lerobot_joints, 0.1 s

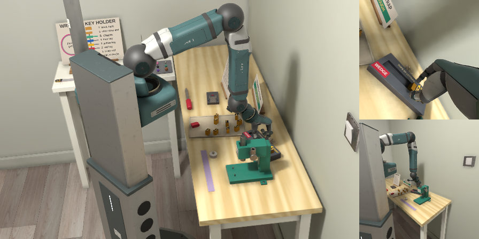R joints 28 66 116 -39 -13, 473 -213 60, -5 -13 -99, 95 -30 -1, 16, tips 15 25 125, 15 68 125, 6 44 72. Torso joints 817. Base. Camera -763 -1200 1275, 52 64 -57, 74 -67 -7
{"j1.pos": 28.1, "j2.pos": 65.9, "j3.pos": 115.6, "j4.pos": -38.6, "j5.pos": -13.1, "grip.pos": 17, "thumb_x.pos": 15.1, "thumb_y.pos": 25.1, "thumb_z.pos": 124.7, "index_x.pos": 15.0, "index_y.pos": 68.3, "index_z.pos": 125.3, "middle_x.pos": 6.2, "middle_y.pos": 43.9, "middle_z.pos": 72.0, "t1.pos": 816.9, "forward.pos": 0.0, "left.pos": 0.0, "turn_left.pos": 0.0}

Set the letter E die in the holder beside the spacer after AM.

{"j1.pos": 25.5, "j2.pos": 64.8, "j3.pos": 119.8, "j4.pos": -41.7, "j5.pos": -13.1, "grip.pos": 17, "thumb_x.pos": 14.9, "thumb_y.pos": 25.2, "thumb_z.pos": 124.7, "index_x.pos": 15.5, "index_y.pos": 67.8, "index_z.pos": 125.4, "middle_x.pos": 6.1, "middle_y.pos": 43.8, "middle_z.pos": 73.3, "t1.pos": 816.9, "forward.pos": 0.2, "left.pos": 0.0, "turn_left.pos": 0.0}
